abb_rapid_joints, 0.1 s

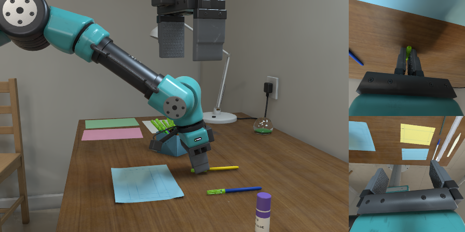R joints -5 28 91 -22 64 15, 637 -313 316, 0 0 -100, 0 -100 0, 94. L joints -17 76 57 -30 42 24, 834 -12 20, 24 -6 -97, 22 97 -1, 9. Camera 407 -750 327, 42 88 -21, 90 -43 0
T_ROB_R: MoveAbsJ [-4.8,28.5,91.3,-22.4,63.8,15.4], vmax, fine, tool0;
T_ROB_R: g_MoveTo 94.0;
T_ROB_L: MoveAbsJ [-17.4,76.3,56.7,-30.0,42.1,23.7], vmax, fine, tool0;
T_ROB_L: g_MoveTo 8.6;

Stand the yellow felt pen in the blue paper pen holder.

T_ROB_L: MoveAbsJ [-17.7,74.9,53.5,-23.8,47.6,23.8], vmax, fine, tool0;
T_ROB_L: g_MoveTo 0.0;
